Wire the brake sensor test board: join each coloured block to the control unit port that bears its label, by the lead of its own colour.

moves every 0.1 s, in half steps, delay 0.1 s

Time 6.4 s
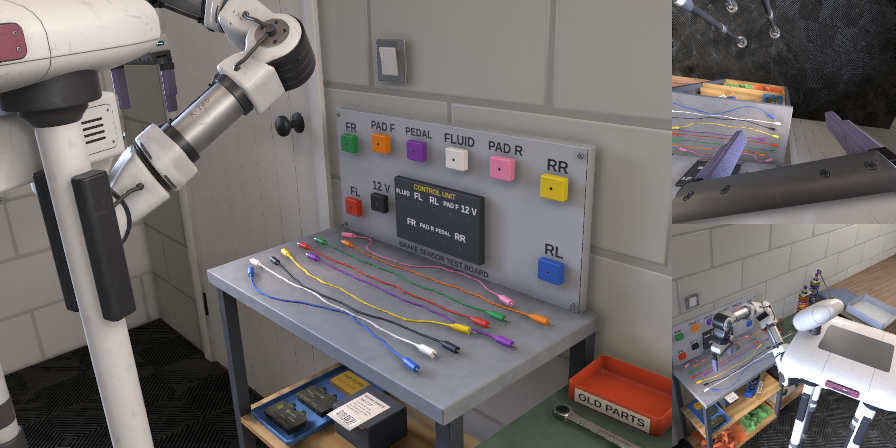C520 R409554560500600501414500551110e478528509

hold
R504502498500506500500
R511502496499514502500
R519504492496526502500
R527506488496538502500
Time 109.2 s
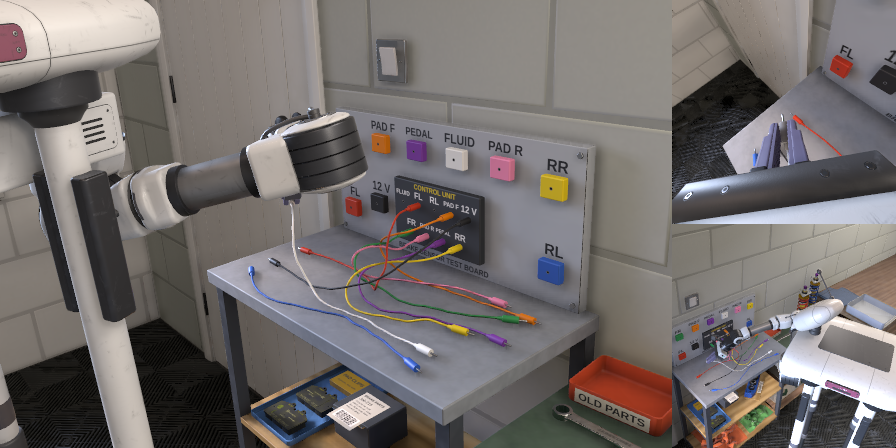C520 R470610585493570571600500510011e493553455

R560502476498540499500
R560502476498540499500
R560502476500540500500
R560502476500538500500
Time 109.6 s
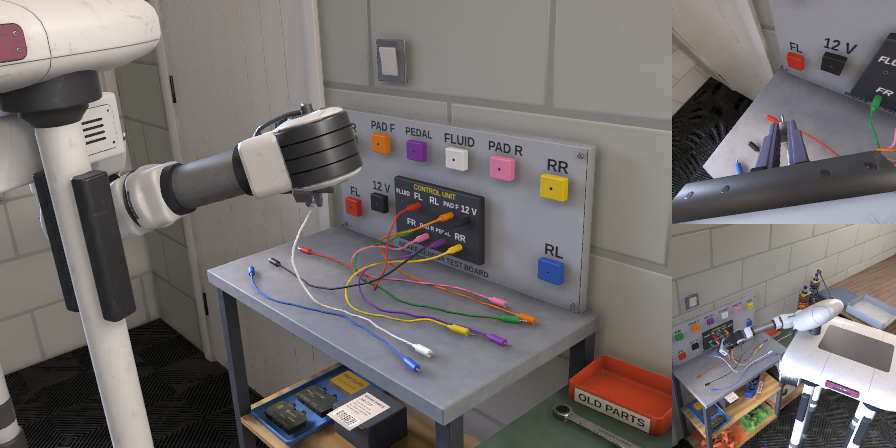C520 R482610580513571569598500481011e491552451

R560502476500538500500
R560504479500540500500
R559506483500540500500
R559508493498540499500e510504523
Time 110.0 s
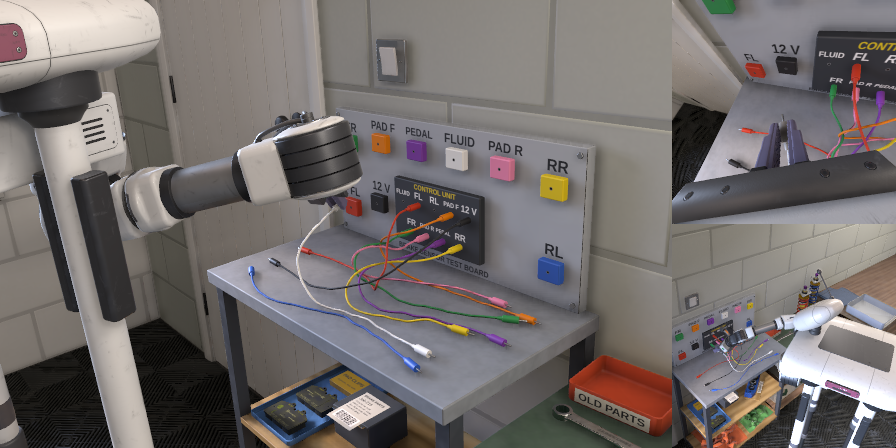C520 R495611575532571563589500455011e491554449

R560512502498538499500e511504537
R560514515500536500500e514508550
R557516522500534500500
R544514522500528500500
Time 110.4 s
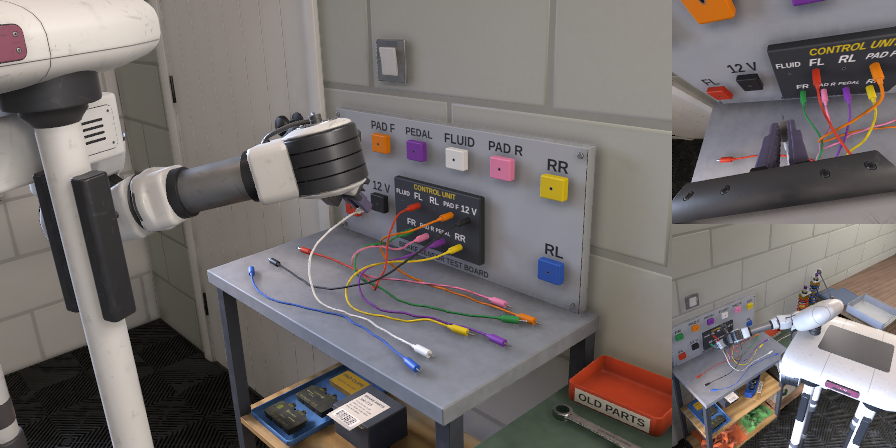C520 R506612575546571553576500434011e494556456

R528512517498518499500
R514506508
R504500501500504500500
hold
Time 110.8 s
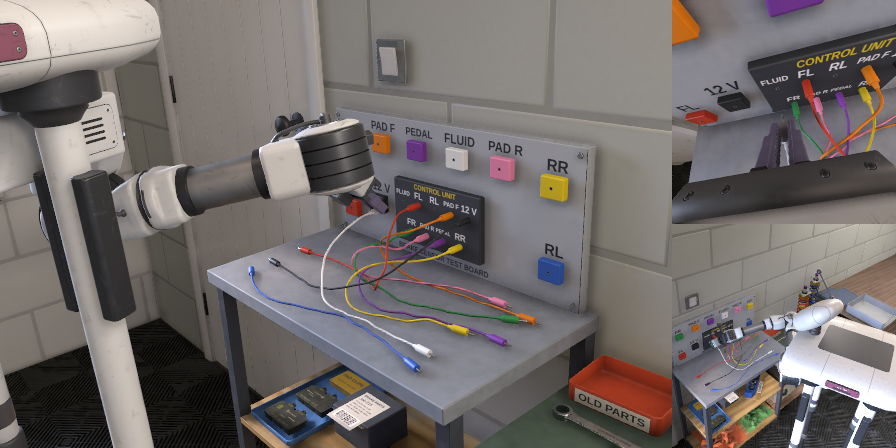C520 R514615579555571544563499422011e496558464

R499500502
R502500504
R514500511
R527498521
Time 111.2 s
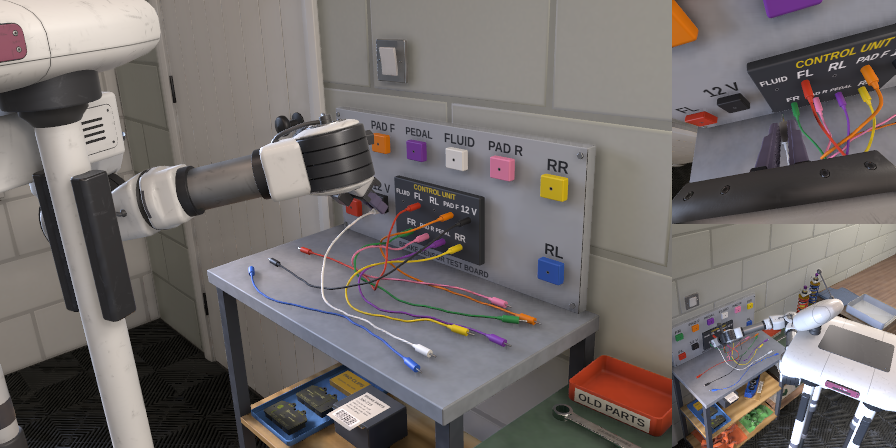C520 R515615579555571544562500422011e496558464

R533498526
R533498526
R525498520
R519500515
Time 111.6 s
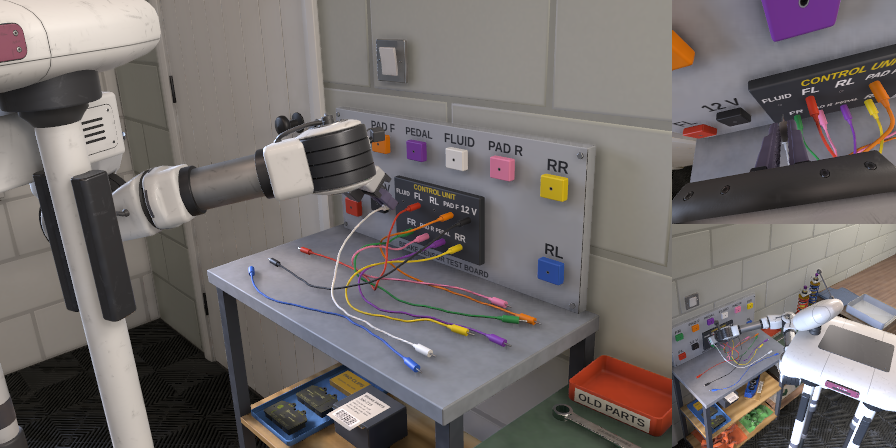C520 R521615584555571544562500422011e496559468

R514500511
R511500509
R508500506
hold
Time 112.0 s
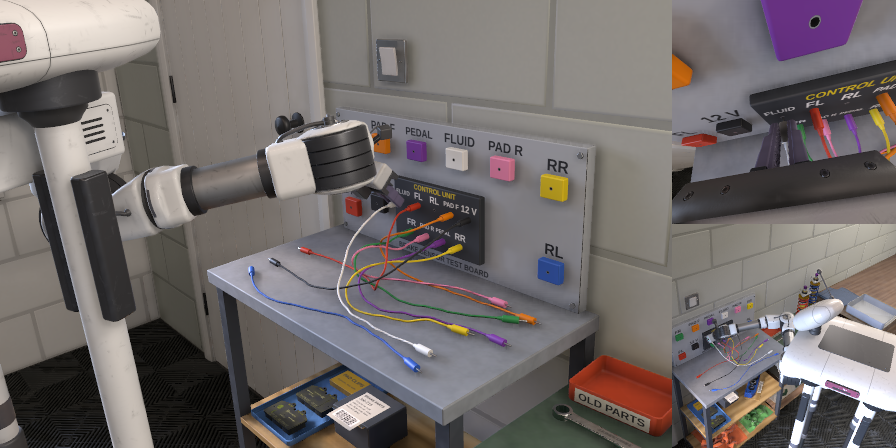C520 R524614587555571544562500422011e497559471

hold
hold
R509500505501500498500
R517500511
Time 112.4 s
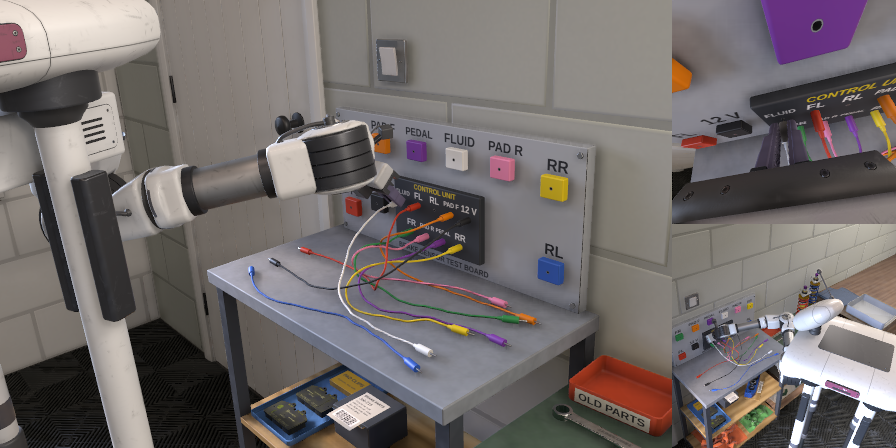C520 R524614587555571544562500422011e497559471

R520500513502500497500
R519500515e500498513
R519500515
hold
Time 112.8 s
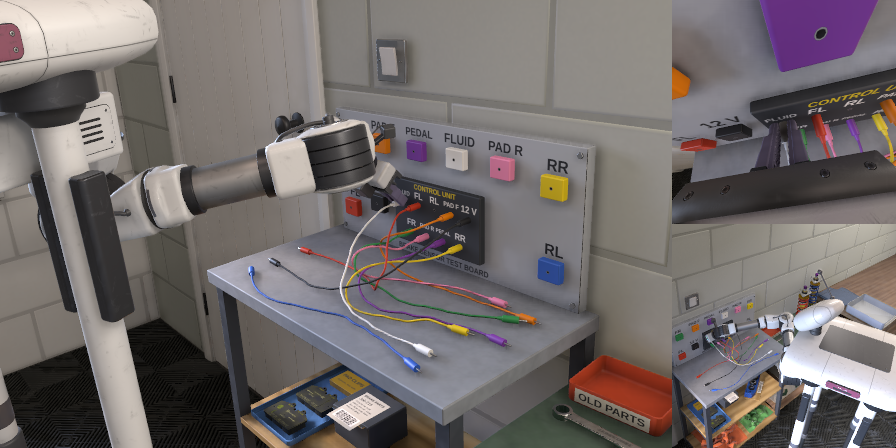C520 R525614588555571544563500422011e497560472

R520500513
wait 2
R514500511
R508500506502500497500
R503500502
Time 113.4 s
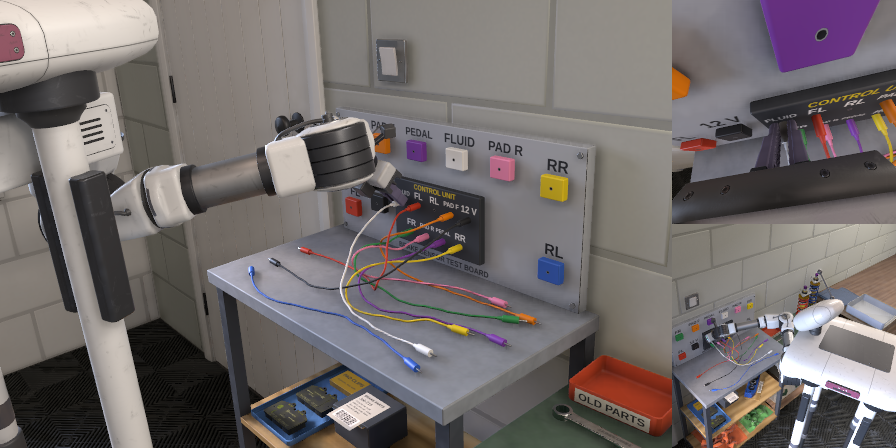C520 R525614588555571544563500422011e497559472

R498500499501500498500
hold
R498500499
hold
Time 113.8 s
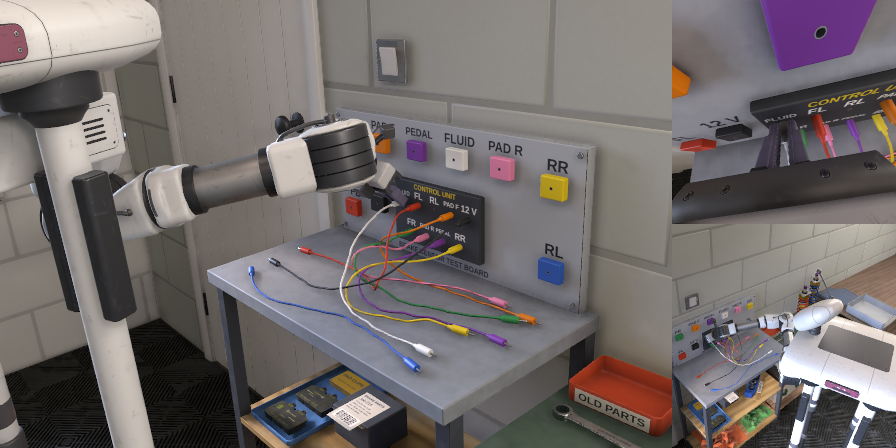C520 R525614588555570544563500422011e497559472

hold
R498500499499500502513
hold
hold
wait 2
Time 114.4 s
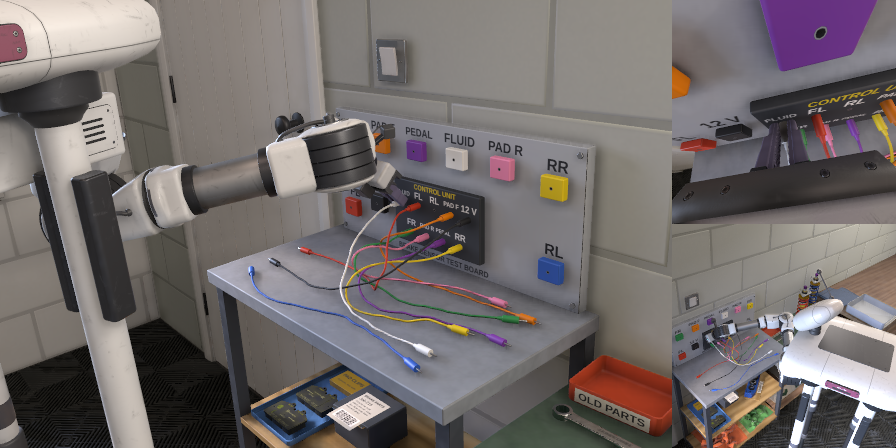C520 R525614588555571544563500422011e497559472

hold
hold
hold
R492486494
R483470486
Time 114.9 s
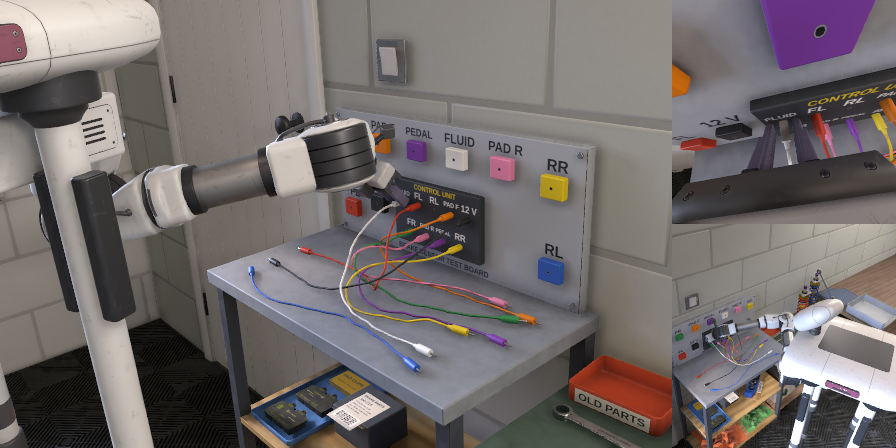C520 R525614588555571544563500422024e497559472

R468454479500496500500
R454448474500490500500
R437458476500480500500
R428472478500470500500
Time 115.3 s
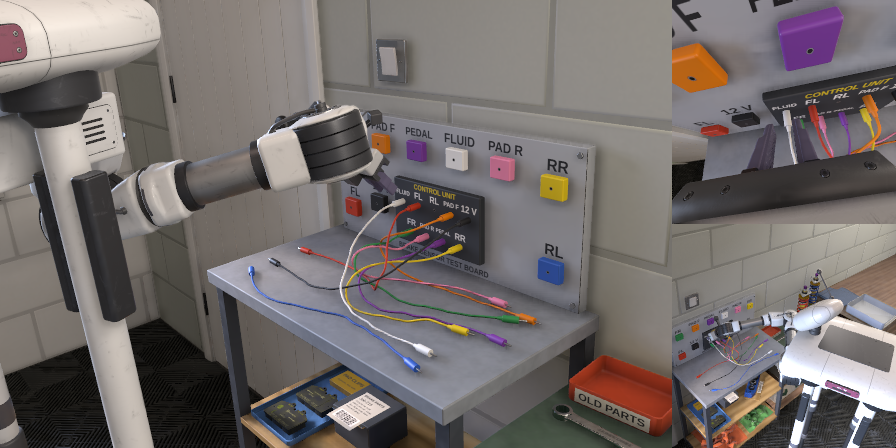C520 R517605583553571547566500425024e495554466

R424486483500464500500e488488447
R423492485500462500500e487490452
R422496486500462500500
R423498485500462500500
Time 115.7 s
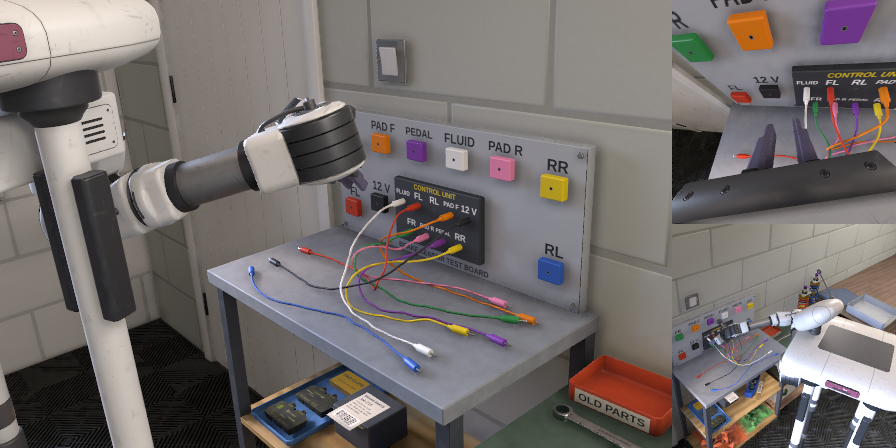C520 R501602579540571559583499444024e492551456

R424500483502460501500
R424504483502460501500
R423512485499462502500
R423520485499462502500
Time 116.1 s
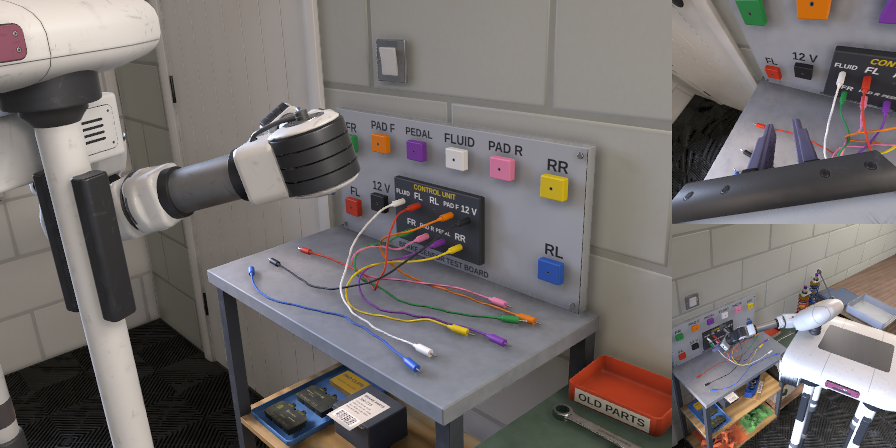C520 R485603575522570568595500470024e490552447

R424528483500462500500e495514478
R424536480500462500500e496518479
R422548482500462500500e500524487
R424558483500464500500e505528491
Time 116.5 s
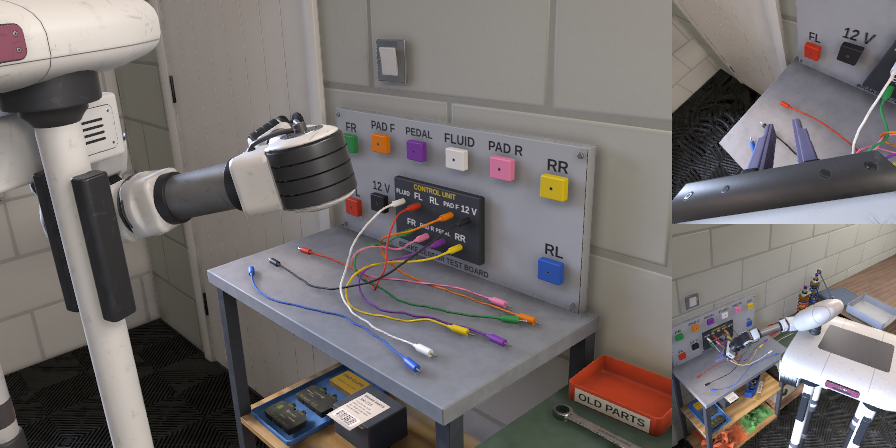C520 R469609572503571571600499497024e489555443

R430564482500466500500e506532499
R437566483499468502500
R443568485499472502500
R452566487500476500500
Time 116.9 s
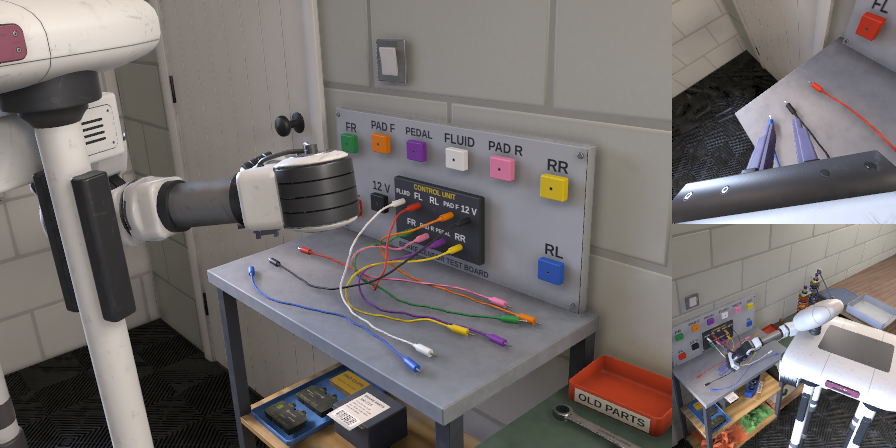C520 R455623568486571569598500521024e490562442

R463552491500482500500
R475536493500488500500
R488518496
hold
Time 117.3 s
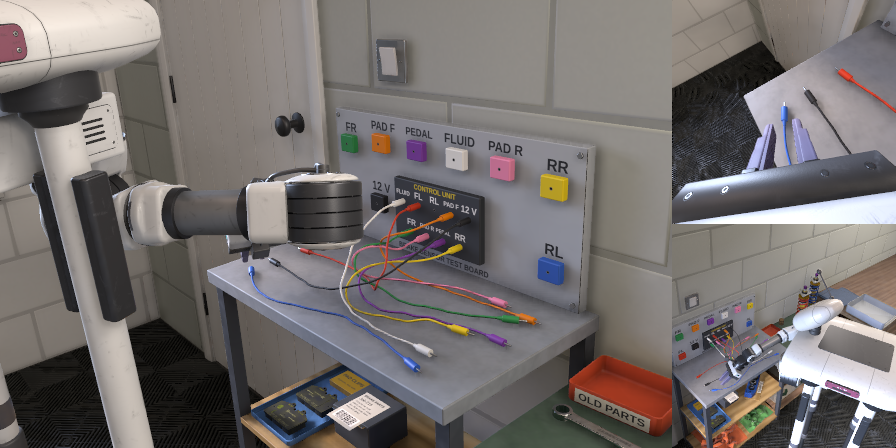C520 R448632566478571567595499532024e492569444

hold
hold
R497508513
R492518527
R486526537
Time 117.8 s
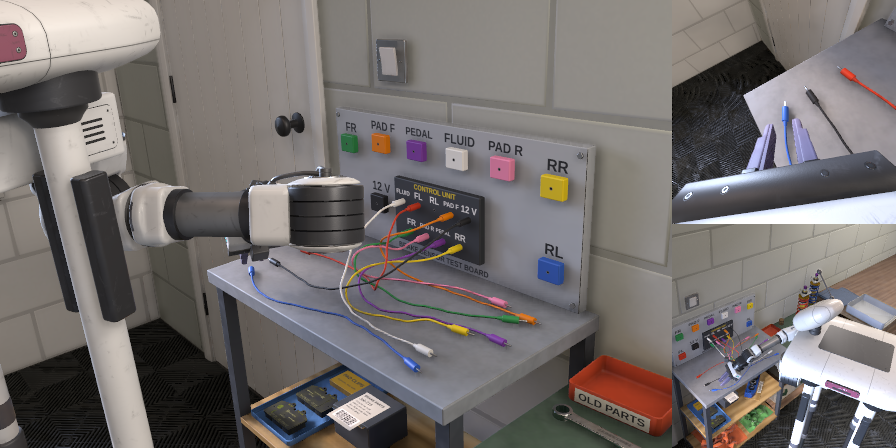C520 R448633567478571567595499532024e492570445

R486530540
R489532533
R494532523500500500500
R497528510
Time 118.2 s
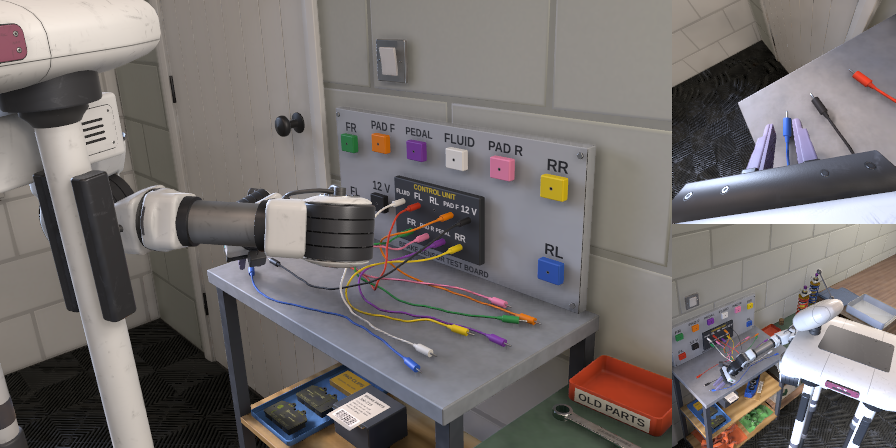C520 R445640575478571567595500532024e495579454

R498522503
R500514500
hold
R500500500
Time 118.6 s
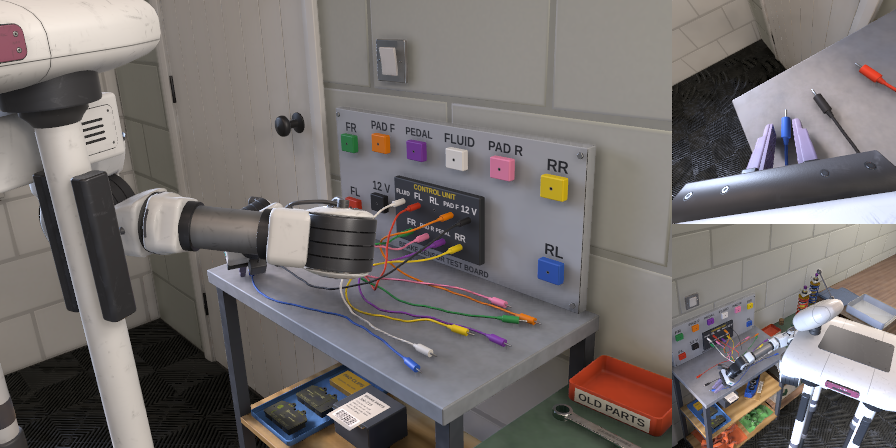C520 R444644576478571567595500532024e495584456

hold
R500500500500500500476
hold
hold
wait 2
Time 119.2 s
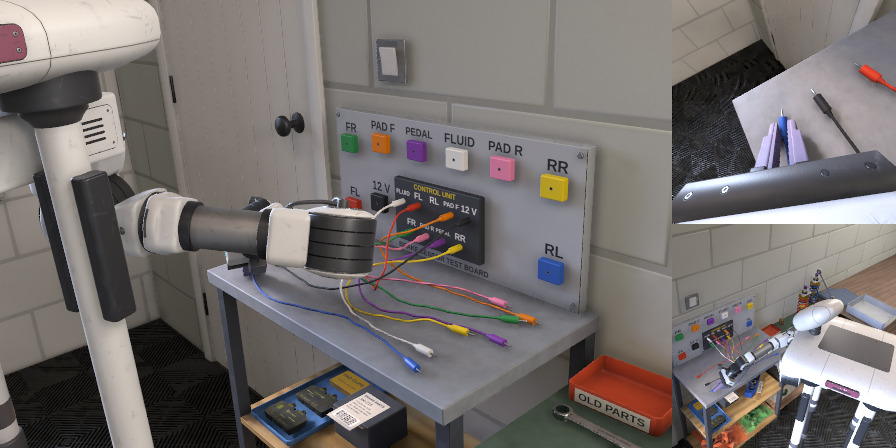C520 R444644576478571567595500532011e495584455

hold
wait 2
R500482500
R506462499500504500500e502464497
R520438498500514500500e499460489
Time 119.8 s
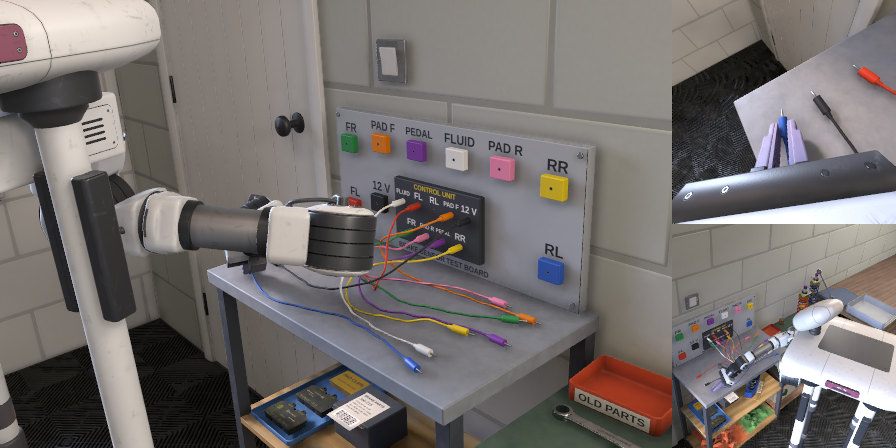C520 R445642576478571567595500532011e495583455

R534424496500524500500
R546414493500532500500
R556410491500536500500
R564418487500538500500e488454473
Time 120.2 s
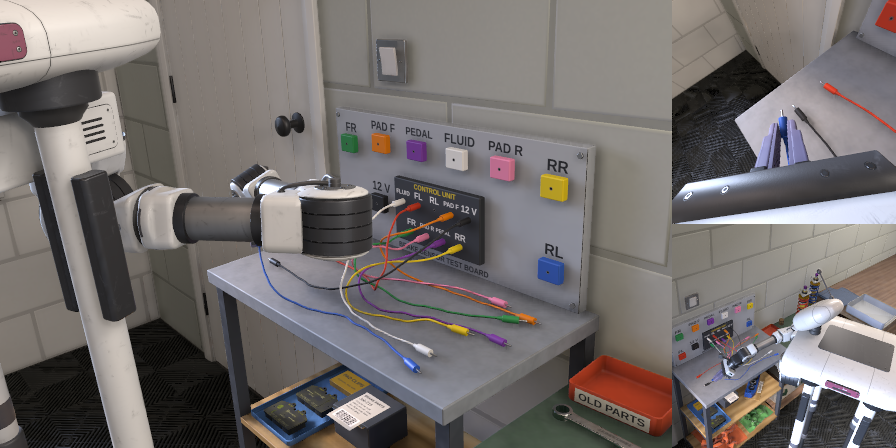C520 R451628575488571570599500517011e495575451

R569430484500540500500
R580446477500540500500
R589460471500540500500
R599478466500538500500
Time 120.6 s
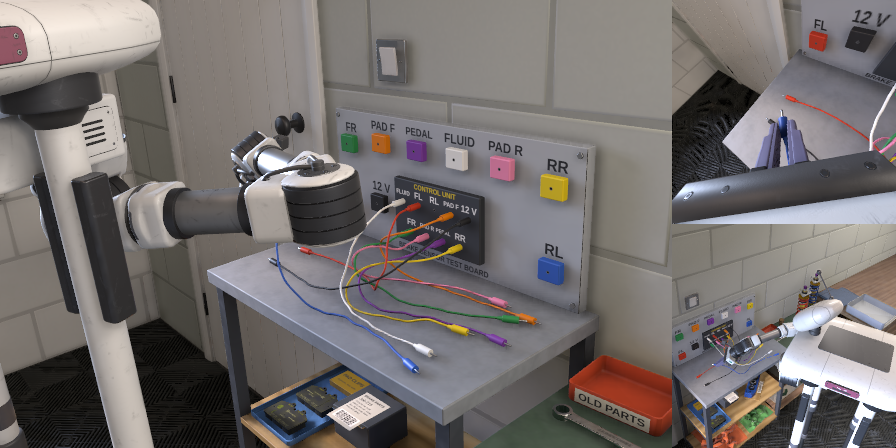C520 R467612571510571570599500486011e492567445

R605492461500538500500
R608500458500538500500e481498457
R610504458500540500500e484498469
R610504458498538499500e487500472
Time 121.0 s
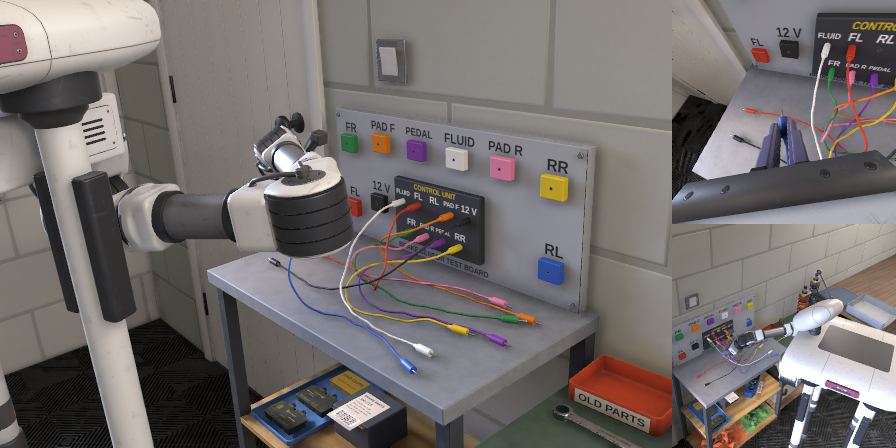C520 R489610563529571565591501459011e488567436

R609506459498538499500e491504483
R605508471500536500500e500508497
R598512486500534500500e510510516
R586516504500532500500e520510536
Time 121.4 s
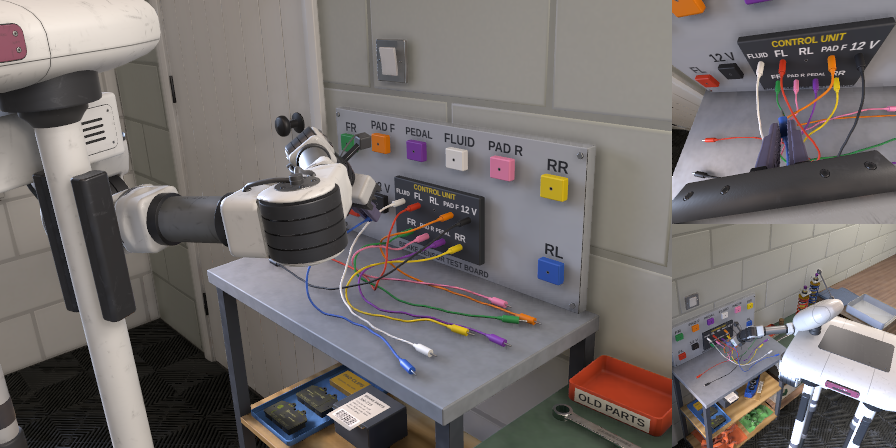C520 R509611556543571556579500439011e486567432

R572518519498528499500
R551514525500520497500
R534510522501512498500
R517506511500506500500
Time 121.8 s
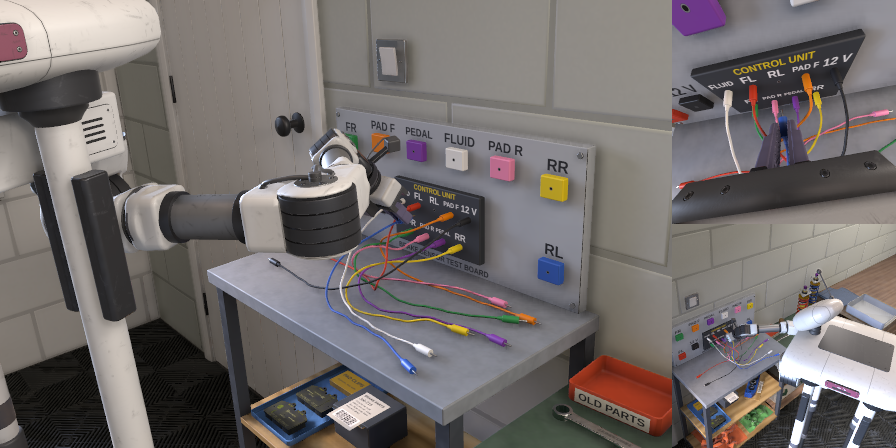C520 R526614560554571546565500424011e490569440

R505502504
hold
hold
hold
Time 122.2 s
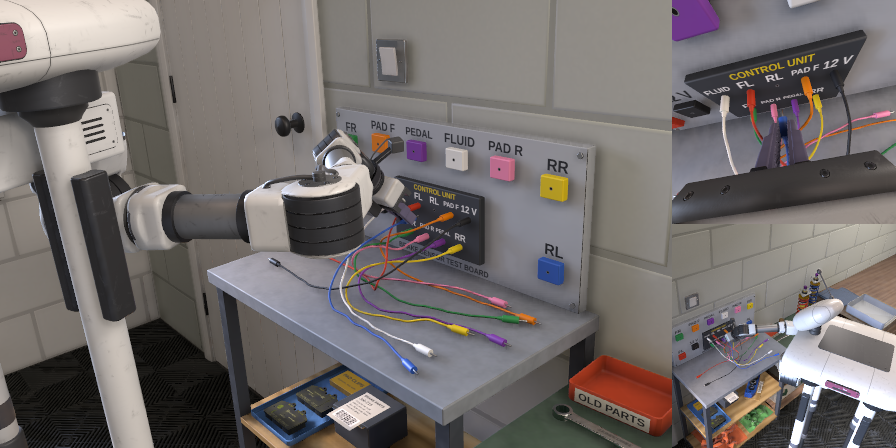C520 R527615560555571545563500423011e491570443

R500500500
R505500504
R517500514
R528500525500502500500
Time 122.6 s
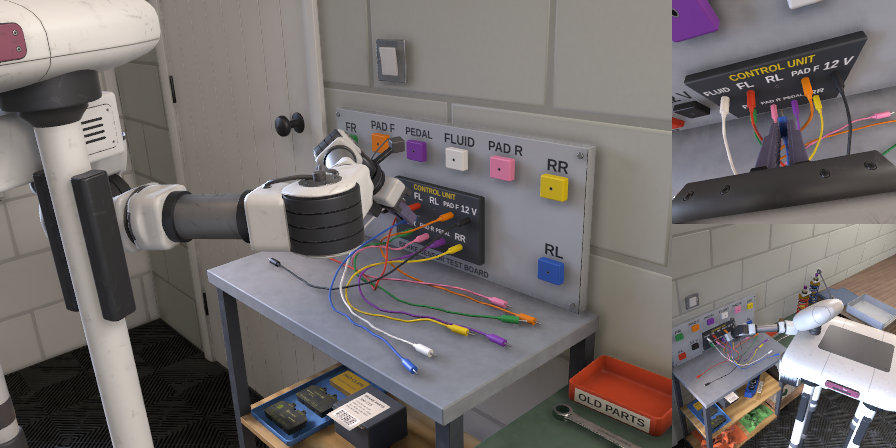C520 R527615561555571545563500423011e492570443

R533498529
R530498526
R522498517
R516500512
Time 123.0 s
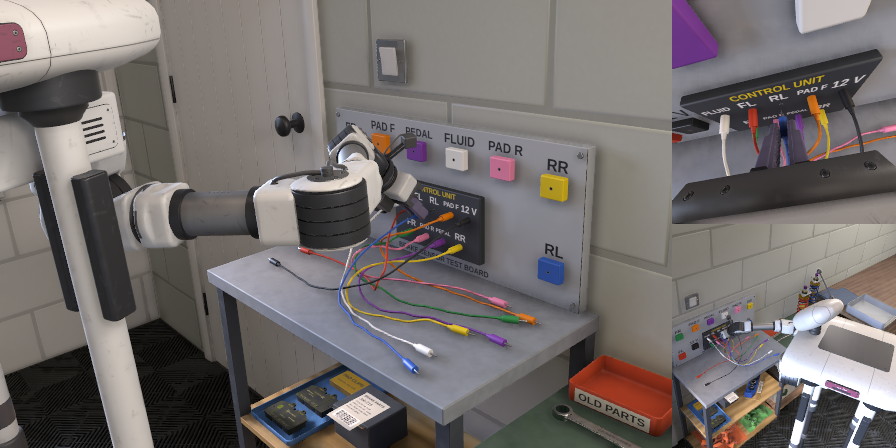C520 R534615567555571544563500422011e494571449

R513500510
R511500509
hold
R502500504
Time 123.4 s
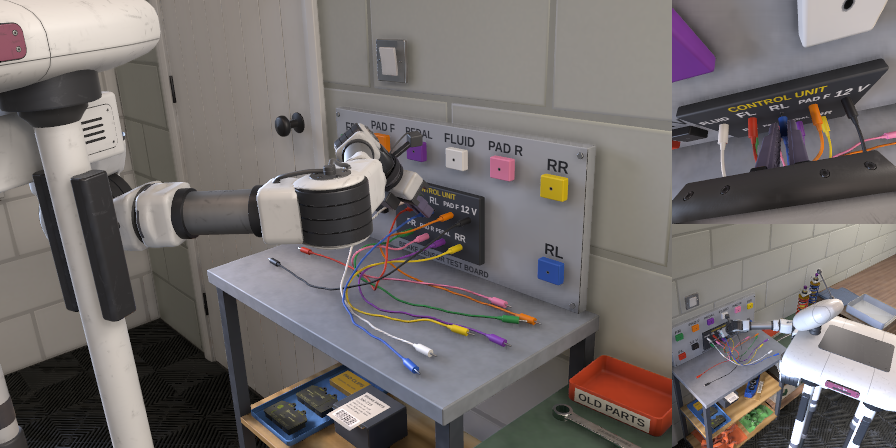C520 R536615568555571544563500422011e494571451

hold
hold
R507500508
R514500511501500498500
R519500515502500497500
